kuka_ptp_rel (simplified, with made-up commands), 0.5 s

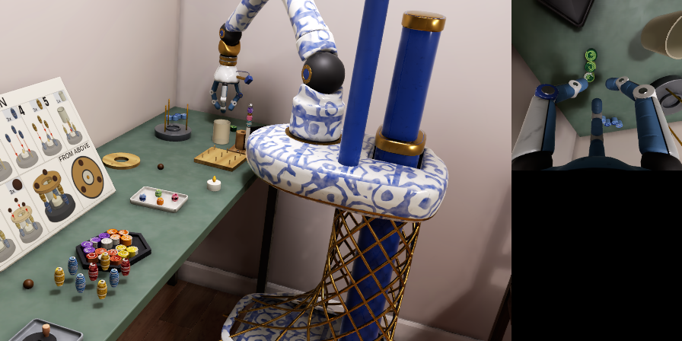R joints 45 42 8 96 -7 43 -79, 442 -312 859, 0 1 -100, 71 71 1, 32, tips 0 -24 146, 21 12 147, -21 12 146. Torso joints 538. Base. Camera -198 1416 1405, 26 -89 -39, -94 -32 10

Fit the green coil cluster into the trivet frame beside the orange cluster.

PTP_REL {A1 0.89, A2 4.53, A3 -0.75, A4 -3.43, A5 -0.48, A6 -0.70, A7 -0.77}
GRIP(31.7)
